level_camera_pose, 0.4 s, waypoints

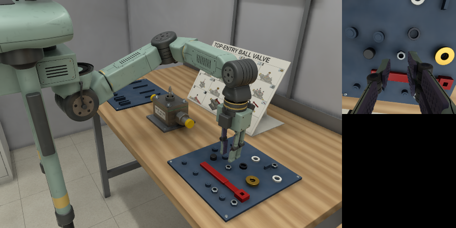R 173 469 666, -1 100 1, 64 1 -77, 28. Base. Camera 534, 0 46 89, 100 0 0
R543617417499600501564501423028 B500500500

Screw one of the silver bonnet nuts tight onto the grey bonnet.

R544628416500600500565500424028
